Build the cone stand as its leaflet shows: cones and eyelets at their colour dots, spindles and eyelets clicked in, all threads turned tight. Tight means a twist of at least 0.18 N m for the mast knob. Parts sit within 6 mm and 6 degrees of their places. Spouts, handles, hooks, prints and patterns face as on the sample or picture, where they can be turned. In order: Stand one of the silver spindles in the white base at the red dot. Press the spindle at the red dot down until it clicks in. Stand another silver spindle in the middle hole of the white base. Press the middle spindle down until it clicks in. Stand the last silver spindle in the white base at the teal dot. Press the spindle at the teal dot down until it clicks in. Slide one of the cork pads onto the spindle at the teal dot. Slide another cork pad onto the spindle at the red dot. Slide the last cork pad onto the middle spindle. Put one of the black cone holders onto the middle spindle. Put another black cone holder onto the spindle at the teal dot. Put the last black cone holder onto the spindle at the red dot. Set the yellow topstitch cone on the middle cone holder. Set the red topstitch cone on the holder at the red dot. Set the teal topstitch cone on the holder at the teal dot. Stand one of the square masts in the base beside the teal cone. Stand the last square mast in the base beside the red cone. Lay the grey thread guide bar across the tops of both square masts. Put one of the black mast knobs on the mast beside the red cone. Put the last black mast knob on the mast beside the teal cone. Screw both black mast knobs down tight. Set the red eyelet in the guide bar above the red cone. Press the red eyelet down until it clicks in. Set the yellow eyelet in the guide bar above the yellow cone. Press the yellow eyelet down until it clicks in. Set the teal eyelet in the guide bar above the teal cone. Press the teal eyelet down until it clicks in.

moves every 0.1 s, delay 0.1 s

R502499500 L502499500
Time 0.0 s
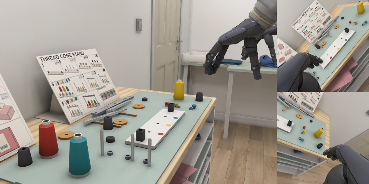C515 R623531508500600500427500568096t515488623i521606624m504606625r487607622l472604602e661531439 L562529413500600500573500432096t515512623i521394624m504394625r487393622l472396602e598527338

hold
Li501500500r500511501l500502501
R501500500 L501499500i502500500m501500500r500542494l502524507
Li502500500m502500500r502563467l506554496
Lr503549448l507560468
Ll505537455
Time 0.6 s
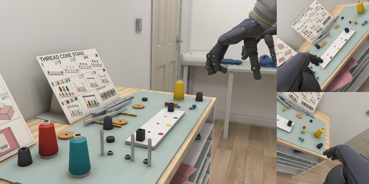C515 R623531508500600500427500568096t515488623i521606624m504606625r487607622l472604602e661531439 L562529413500600500573500432096t515512623i523395624m505394625r489451601l476439605e598527338

Ll501510466
hold
Lr500500498l500498495
Lr500499496l501499497
Ri501500500r500489501l500498501
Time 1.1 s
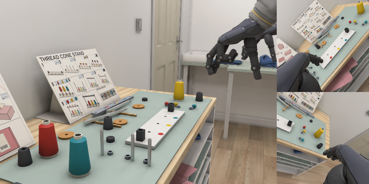C515 R623531508500600500427500568096t515488623i521606624m504606625r487607622l472604602e661531439 L562529413500600500573500432096t515512623i523394624m506394625r490460569l478461561e598527338

Ri502500500m501500500r500458494l502476507 Lr500500498l500500499
Ri502500500m502500500r502437467l506446496 Lr500500499
Rm502500500r503451448l507440468
Rl505463455
Rl501490466
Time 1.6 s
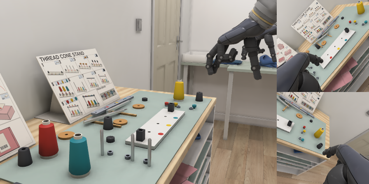C515 R623531508500600500427500568096t515488623i523605624m506606625r490540580l478540585e661531439 L562529413500600500573500432096t515512623i523394624m506394625r490460566l479461560e598527338

hold
Rr500500498l500502495
Rr500501496l501501497 B502500501
Rr500501496 B508500504
Rr500500498l500500499 B516501507
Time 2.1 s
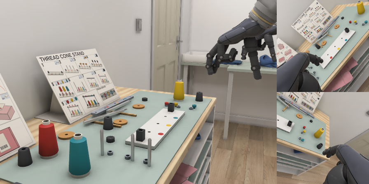C515 R623531508500600500426500568096t515488623i523606624m506606625r490540568l479539560e661531439 L562529413500600500574500432096t515512623i523394624m506394625r490460566l479461560e598527338

Rr500500499 B524501510
B531501514
B537502517
B543503519
B548503521
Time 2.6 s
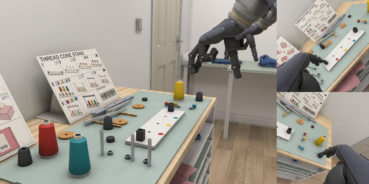C515 R605531514500600500423500564096t515488623i523606624m506606625r490540566l479539560e648531446 L549529416500600500577500436096t515512623i523394624m506394625r490460566l479461560e590527342

B552503524
B554503525
B556503526
B558503526
B558503526
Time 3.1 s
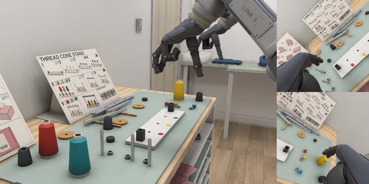C515 R571531522500600500417500556096t515488623i523606624m506606625r490540566l479539560e622531458 L525529420500600500583500444096t515512623i523394624m506394625r490460566l479461560e573527350

B556503525
B554503525
B551503523
B546503521
B541502519
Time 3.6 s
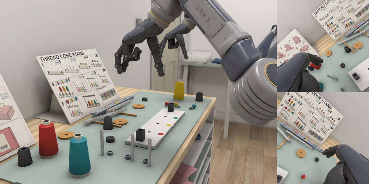C515 R536531528500600500412500548096t515488623i523606624m506606625r490540566l479539560e592531468 L500529421500600500588500452096t515512623i523394624m506394625r490460566l479461560e555527356

B535502516
B529501513
B521501510
B514501506
B506500503
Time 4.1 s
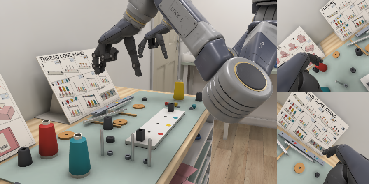C515 R517532529501600500410500544096t515488623i523606624m506606625r490540566l479539560e575531473 L486529421501600500590499456096t515512623i523394624m506394625r490460566l479461560e544527359

hold
hold
hold
hold
hold
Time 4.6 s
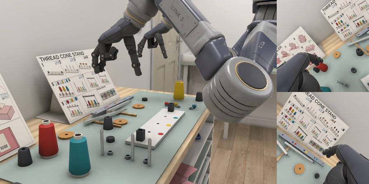C515 R517531529500600500410500543096t515488623i523606624m506606625r490540566l479539560e573531473 L487529420500600500590500457096t515512623i523394624m506394625r490460566l479461560e543527359

hold
hold
hold
hold
R500497501500500501500
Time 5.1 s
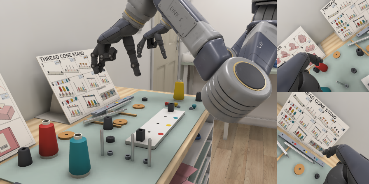C515 R517531529500600500410500543096t515488623i523606624m506606625r490540566l479539560e573531474 L486529420500600500590500457096t515512623i523394624m506394625r490460566l479461560e542527359

R497493502500501503500e498500503
R494487503500501505500e496501508
R491481504500501507500e493501513
R489476504500502510500e493501514
R487471504500502512500e492501516
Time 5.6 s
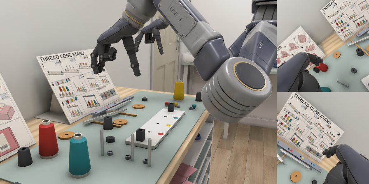C515 R513525530492600501411492545096t515488623i523606624m506606625r490540566l479539560e571531477 L486529420500600500590500457096t515512623i523394624m506394625r490460566l479461560e543527359

R486466503501502513500e491500520
R485463502501502513500e490500524
R486461500500501514500e490500527
R487461497500500515500e491501530
R487462494500499514500e492501532
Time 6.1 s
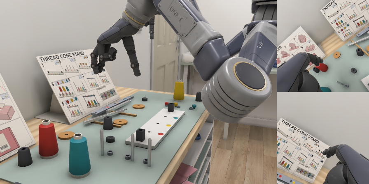C515 R503505531467594503417470547096t515488623i523606624m506606625r490540566l479539560e567531489 L486529420500600500590500457096t515512623i523394624m506394625r490460566l479461560e543527359

R488465491500497512500e493500535
R489470488500496511500e495501537
R490478486500496509500e497500539
R491486485500496506500e499500540
R492495484500496503500e501498541
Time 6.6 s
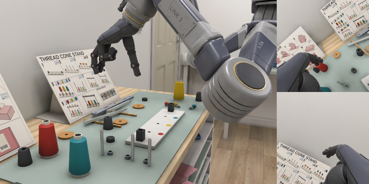C515 R495489525449586502422453542096t515488623i523606624m506606625r490540566l479539560e564531508 L486529420500600500590500457096t515512623i523394624m506394625r490460566l479461560e543527359

R493504484500496500500e504498541
R494513487501496497500e506497540
R495522490502497494500e508496539
R496530494501498492500e509495537
R498535499501499490500e511495535
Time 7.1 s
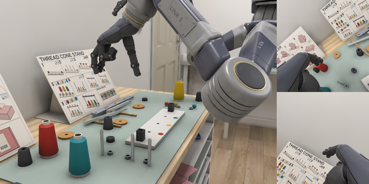C515 R491496517454589502418457536096t515488623i523606624m506606625r490540566l479539560e567529530 L486529420500600500590500457096t515512623i523394624m506394625r490460566l479461560e543527359

R501540504501501489500e512494533
R504543508500502488500e514495531
R506545512499503488500e514495528
R508544515499504488500e514493526
R510542516498506488500e513493522
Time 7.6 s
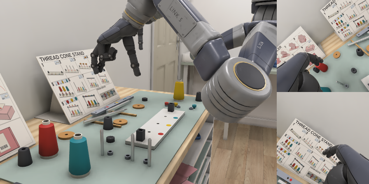C515 R492520521475597503412476540096t515488623i523606624m506606625r490540566l479539560e575526548 L486529420500600500590500457096t515512623i523394624m506394625r490460566l479461560e543527359

R512539517498506488500e512494519
R513535517499506489500e512495517
R512530516499505491500e510496513
R511525514499505493500e509497511
R510520512499504494500e507497509
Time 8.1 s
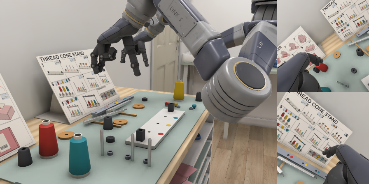C515 R498539529493600501413493549096t515488623i523606624m506606625r490540566l479539560e582523558 L486529420500600500590500457096t515512623i523394624m506394625r490460566l479461560e543527359

R508513508499503496500e505498506
R505507505500502498500e503499503
R503503502500501499500
hold
hold
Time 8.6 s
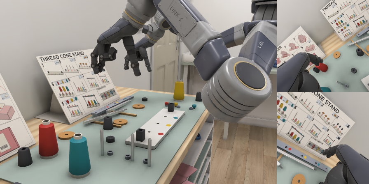C515 R502546532500600500416500554096t515488623i523606624m506606625r490540566l479539560e585523561 L486529420500600500590500457096t515512623i523394624m506394625r490460566l479461560e543527359

hold
hold
R502498501
hold
hold
R502499500
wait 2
L498507500500503500500t500493501i500511501m500508500
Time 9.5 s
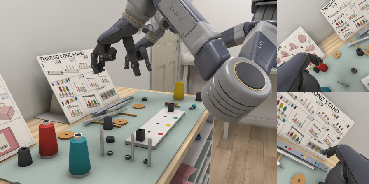C515 R502545532500600500416500554096t515488623i523606624m506606625r490540566l479539560e585523561 L486529420500600500590500457096t515512623i523394624m506394625r490460566l479461560e543527359

L495517499500507500500t500488501i500515501m500512500
L492527498500512500500t500488501i501513500m500512500
L489535498500515501500t500488500i501511500m500512500
L487539498500517501500t500487500i500512500m500512500
L487540498500517500500t500488500i500512500m500512500e509517505
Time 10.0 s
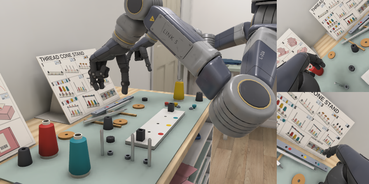C515 R502545532500600500416500554096t515488623i523606624m506606625r490540566l479539560e585523561 L481543420500600500580500440068t515496624i524414625m506411625r490460566l479461560e547535360

L488538498500517500500t500488500i500512500m500512500
L490535498500515501500t500489500i500512500m500512500
L494528499500510501500t500490500i500511500m500512500
L497520500500505501500t500491500i500505500m500510500
L500510500t500492500i500503500m500505500
